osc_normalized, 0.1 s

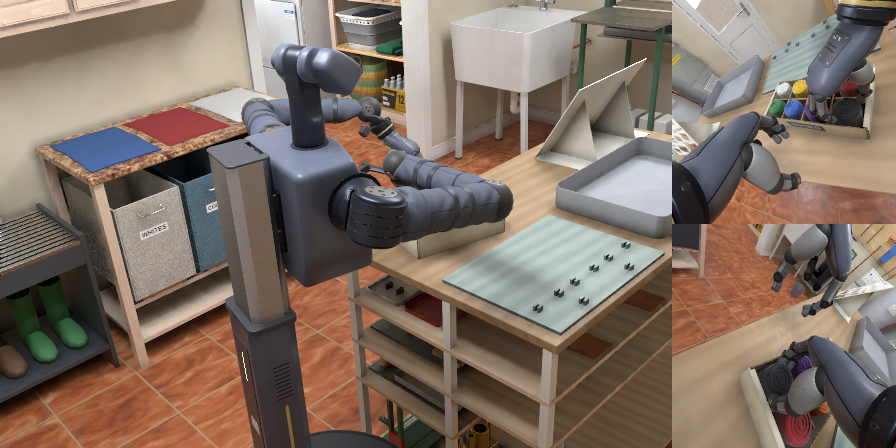R 419 202 77, -1 0 -100, 83 56 0, 46, tips 14 15 124, 24 77 126, 6 77 126, -10 43 56, -22 42 51. L 485 318 133, 0 0 -100, -66 75 0, 56, tips 15 -11 125, 24 -82 125, 6 -82 125, -10 -40 66, -21 -39 60. Base. Camera -542 -1297 973, 39 80 -45, 87 -48 -9

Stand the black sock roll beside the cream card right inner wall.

[0.000, 0.000, 0.000, 0.000, 0.000, 0.000, 0.34, -0.004, -0.018, 0.003, 0.003, 0.013, 0.000, 0.001, 0.011, 0.006, 0.000, 0.000, 0.000, 0.000, 0.000, 0.000, 0.000, 0.000, 0.000, 0.000, 0.000, 0.000, -0.16, 0.000, 0.000, 0.000, 0.000, 0.000, 0.000, 0.000, 0.000, 0.000, 0.000, 0.000, 0.000, 0.000, 0.000, 0.000, 0.000, 0.000, 0.000]
